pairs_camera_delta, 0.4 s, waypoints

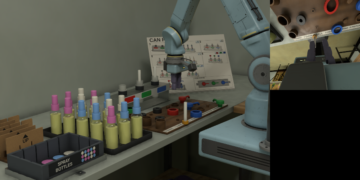R 152 -15 1719, 1 97 23, 63 -19 76, 19. Base. Camera 1298, -2 -97 -22

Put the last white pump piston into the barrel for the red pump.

position x=+32 y=+31 z=-47 rotation rx=+0.1 ry=-0.5 rz=-0.1 | base forward=+0 left=+0 turn_left=+0.0
